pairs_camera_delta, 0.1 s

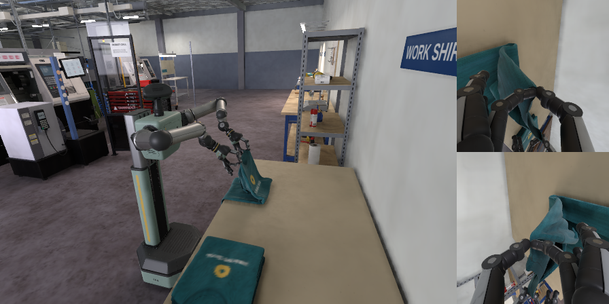R 60 62 1414, 82 55 17, -57 75 33, 0, tips 0 -12 143, 23 78 145, 0 3 141, -23 78 145. L 126 -15 1612, 68 70 -20, 48 -64 -60, 0, tips 0 12 144, 23 -78 145, 0 -1 141, -23 -86 142. Base. Camera 822, -3 -93 -36

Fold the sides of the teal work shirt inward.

R: position x=+24 y=-16 z=-16 rotation rx=+0.1 ry=+0.3 rz=+1.9 thumb thumb_x=+0 thumb_y=+26 thumb_z=-15 index index_x=+0 index_y=+0 index_z=+0 middle middle_x=+0 middle_y=-31 middle_z=-21 | L: position x=+24 y=-16 z=-15 rotation rx=+0.6 ry=-1.9 rz=+0.7 thumb thumb_x=+0 thumb_y=-28 thumb_z=-17 index index_x=+0 index_y=+0 index_z=-1 middle middle_x=+0 middle_y=+30 middle_z=-21 | base forward=+0 left=+0 turn_left=+0.0
